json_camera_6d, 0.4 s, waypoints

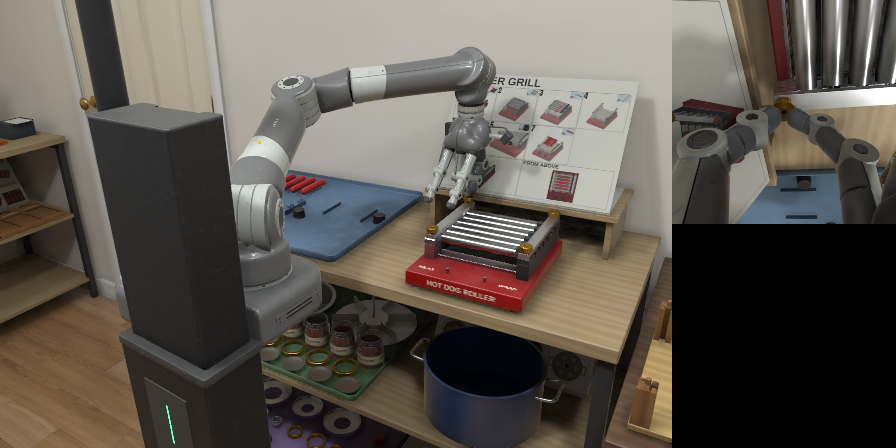R 319 -89 1406, 8 90 44, -68 37 -63, 5, tips 0 -15 176, 30 123 159, 0 13 178, -30 122 159. Base. Camera 620, -5 -92 -39
{"arm": {"position": [0.319, -0.089, 1.406], "rotation": [0.729, 0.250, -0.638, -0.681, 0.367, -0.634], "gripper": 0.005, "thumb": [0.000, -0.015, 0.176], "index": [0.030, 0.123, 0.159], "middle": [0.000, 0.013, 0.178], "ring": [-0.030, 0.122, 0.159]}, "base": [0.000, 0.000, 0.000]}

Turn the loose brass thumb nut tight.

{"arm": {"position": [0.320, -0.089, 1.405], "rotation": [0.977, -0.157, 0.143, 0.197, 0.414, -0.889], "gripper": 0.004, "thumb": [0.000, -0.015, 0.176], "index": [0.030, 0.126, 0.156], "middle": [0.000, 0.013, 0.178], "ring": [-0.030, 0.125, 0.156]}, "base": [0.000, 0.000, -0.001]}
